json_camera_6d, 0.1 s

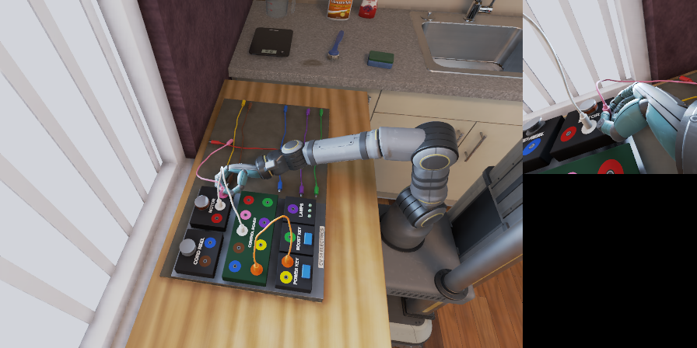R -103 51 809, -56 83 -8, -79 -50 37, 0, tips 19 32 90, 15 50 93, 4 32 85. Base. Camera 1623, -1 -61 -79
{"arm": {"position": [-0.103, 0.051, 0.809], "rotation": [-0.264, -0.266, -0.927, -0.788, -0.495, 0.366], "gripper": 0.000, "thumb": [0.019, 0.032, 0.090], "index": [0.015, 0.050, 0.093], "middle": [0.004, 0.032, 0.085]}, "base": [0.000, 0.000, 0.000]}

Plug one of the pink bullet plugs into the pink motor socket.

{"arm": {"position": [-0.104, 0.056, 0.814], "rotation": [-0.276, -0.267, -0.923, -0.788, -0.488, 0.376], "gripper": 0.000, "thumb": [0.018, 0.046, 0.081], "index": [0.018, 0.037, 0.085], "middle": [0.004, 0.035, 0.088]}, "base": [0.000, 0.000, 0.000]}
